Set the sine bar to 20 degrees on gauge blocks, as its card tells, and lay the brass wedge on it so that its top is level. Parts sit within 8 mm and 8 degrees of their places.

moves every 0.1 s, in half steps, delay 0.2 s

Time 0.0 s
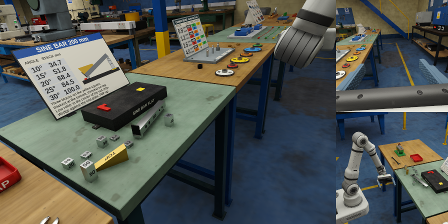C528 R599535406561507579579496439110e602447346

hold
B502500500
B509500500
B518500500
B526500500
B533500500
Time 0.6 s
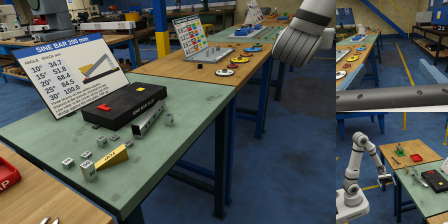C528 R597535407561507579579496439110e601447347

B539500500
B544500500
B548500500
B549500500
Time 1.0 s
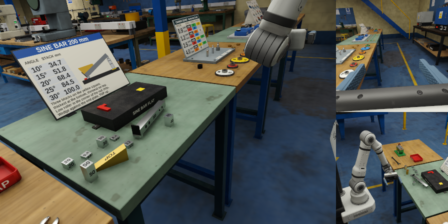C528 R583535413561507579579496439110e588447353

B548500500
B546500500
B543500500
B537500500
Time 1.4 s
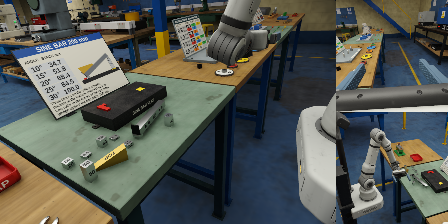C528 R564535422561507579579496439110e570447362

B530500500
B522500500
B513500500
hold
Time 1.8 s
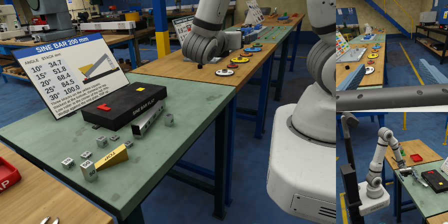C528 R551535429561507579579496439110e556447369

hold
hold
hold
hold
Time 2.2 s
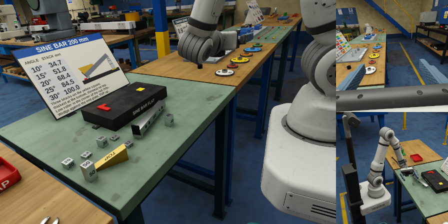C528 R549535430561507579579496439110e553447371

hold
R496506497492506498460
R488514495482512496460
R476524490467522498460
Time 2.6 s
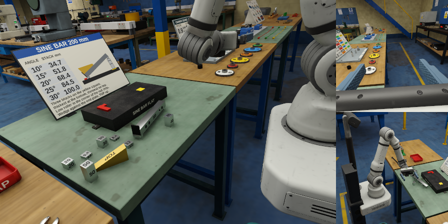C528 R549535430562508578579496438110e553447371

R468534484453528499460
R460542481443532500463
R451544479437532506500
R444546479434530514500
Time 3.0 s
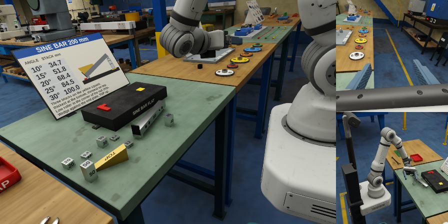C528 R544541427574526562567476430080e550449372

R442546475433526519500
R438548475435524527500
R435548475439522534500
R431548475443520541500
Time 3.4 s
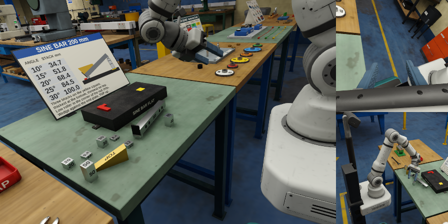C528 R532551422579557525557449436056e545452378

R428548474447516548500
R426550475454514556500
R426552475462514563500
R426554475471514567500
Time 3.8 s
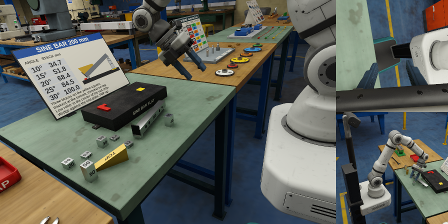C528 R516561417557581487567445450056e543454385

R427554477481514568500
R435552479492514567500
R447546484500514562500
R465534490505512545500
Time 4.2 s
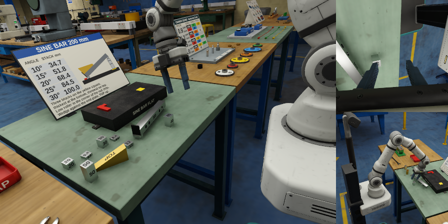C528 R500572413511594467583473451056e546454390

R481522495506508527500
R494512497502504512500
R501504497
R502500499501500502500
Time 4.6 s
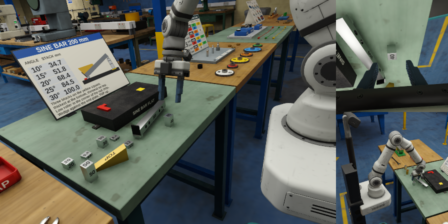C528 R493578411483594470584498445056e549453390

hold
hold
R501510497
R501524493
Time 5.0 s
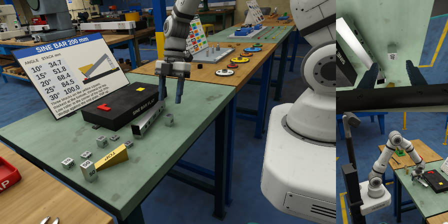C528 R493579411480594471583500445056e550453390

R498540488500502500500
R495550487503504501484
R492552486
R492548486
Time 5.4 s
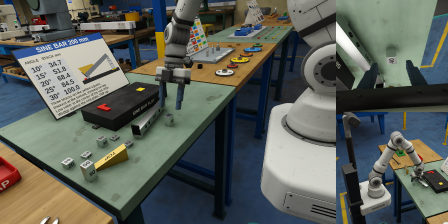C528 R492585409480594471583500444056e547454391

R493536488
R495524491
hold
R502504499
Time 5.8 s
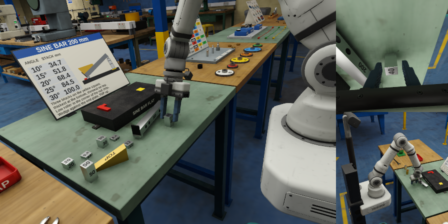C528 R491594407480594472582501443040e540459394

hold
R500500500500500500460
hold
hold
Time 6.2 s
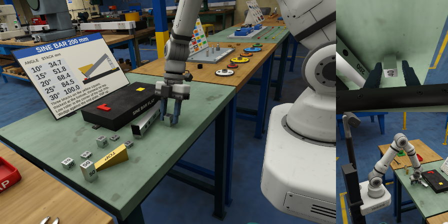C528 R491595406480594472582501443040e539460395

hold
hold
hold
hold
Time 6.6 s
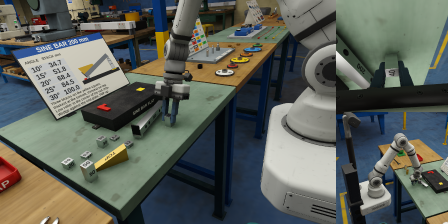C528 R490595406480594472582501443024e539460395

hold
R500482500
R498464505
R487444526
R475432549
R461440573
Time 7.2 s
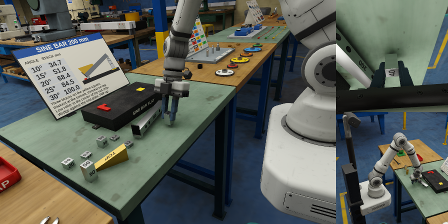C528 R490592407480594472582501443024e541458393

R454456586
R449470593
R448474596
R448480596
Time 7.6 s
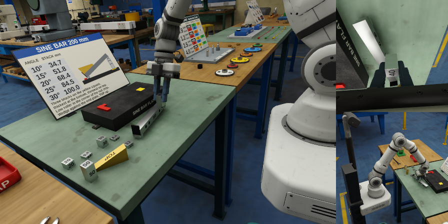C528 R483580421480594472583501444024e544458395

R448484596
R448488596
R448492596498500501500
R451500592
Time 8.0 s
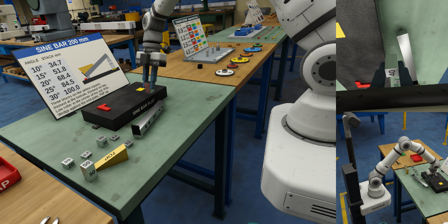C528 R472575441480594472583501444024e538466405

R454506586
R466514563
R479518537
R493512516
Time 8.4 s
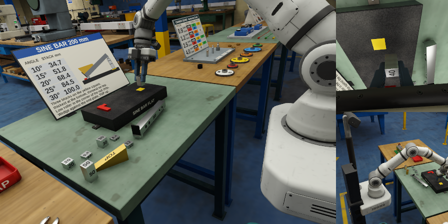C528 R462575461480593471583500444024e531480417

R497504504
R500498500
hold
hold
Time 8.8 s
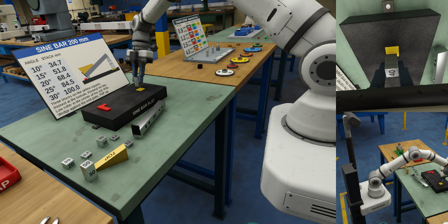C528 R459578466480594471583500444024e529485421

hold
R504508500
R506518499503500501500
R504522500
R503516501
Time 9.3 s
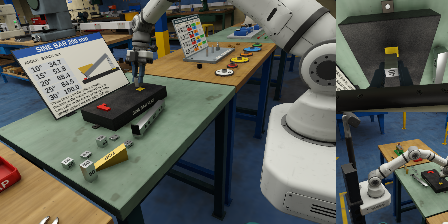C528 R460579466480594471583501444024e529485421

R503510501
R502506499500500500528
hold
hold
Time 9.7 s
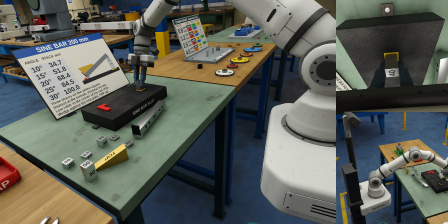C528 R460583466479594472583501444024e528486421

hold
hold
hold
hold
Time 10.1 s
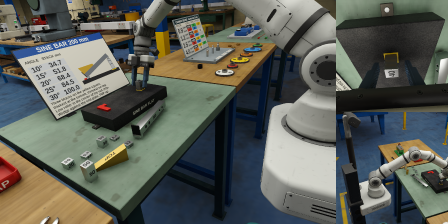C528 R460583466479594472583501444052e528486421

hold
R499482498
R494468490
R481466462502502499500
R466474432502506499500
R454486406503518496500
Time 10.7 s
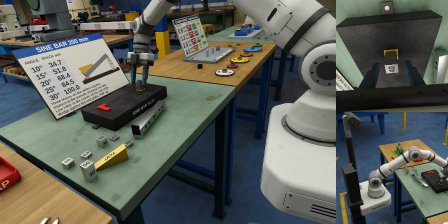C528 R460580465479594472583501444052e529485420

R450494395504530495487
R451500392504544495500
R454504390506554494500
R456508389504558495500
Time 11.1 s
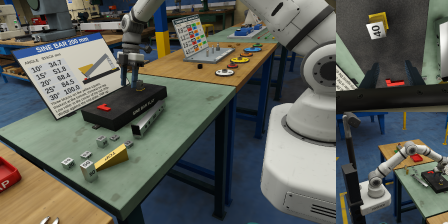C528 R451576447478595477575501434048e526477408

R458508388503560496500
R460510389499560498500
R463510390499560503500
R466512391498560505500
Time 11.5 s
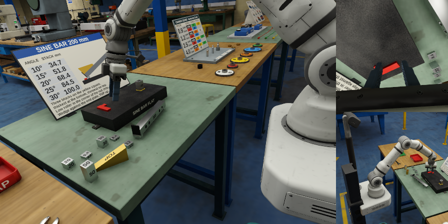C528 R441578424474596490541501409039e523470393

R469510391498558508500
R471512399500552512500
R475512411501548513500
R479510422501542513500
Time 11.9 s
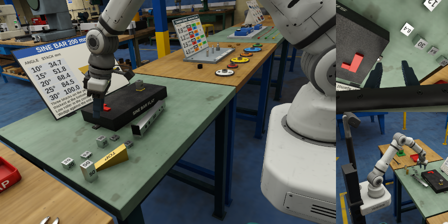C528 R433580400469595501499501400039e521467378

R482508432501538511500
R484510435503534510500
R484512431504532511500
R484518422503528510500
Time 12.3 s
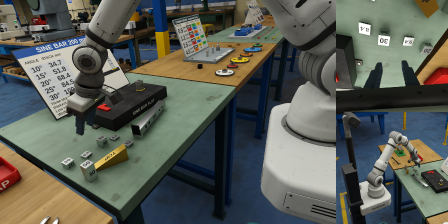C528 R428583383463592513468501405039e519467367

R484520419504522507500
R486524439502514503500
R488522463
R494514485499502503500
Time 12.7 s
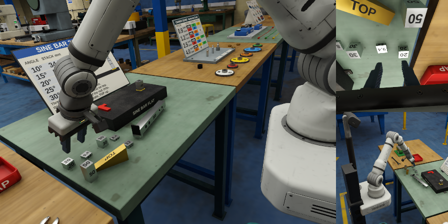C528 R424586366461589524450501413039e515471356

hold
R502498499500500500500
hold
hold
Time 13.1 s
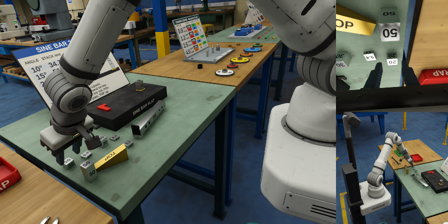C528 R423589361460588525447500415039e513473352

R495508503
R490518506
R484528509
R483534510
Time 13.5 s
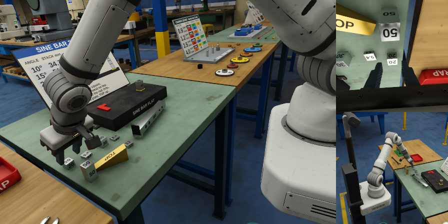C528 R422590361460588525447500415039e512474353

R484528509
R490520506
R497508504498500501500
hold
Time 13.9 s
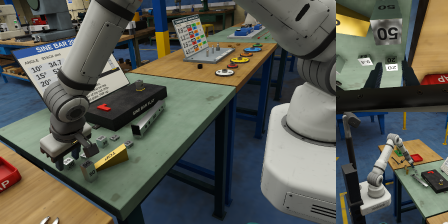C528 R419596363460588525447500415039e508479353

R500498500
R499500498500500500461
hold
R500500500
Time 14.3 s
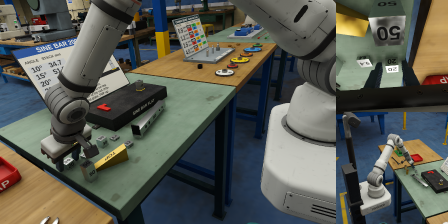C528 R418597364460588524447500415039e507480354

hold
hold
hold
hold
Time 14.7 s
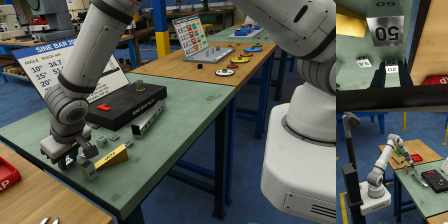C528 R418597364460588524447500415024e507480354

hold
R502484503
R504468511
R515454535
R525450561
R533454583500502500500
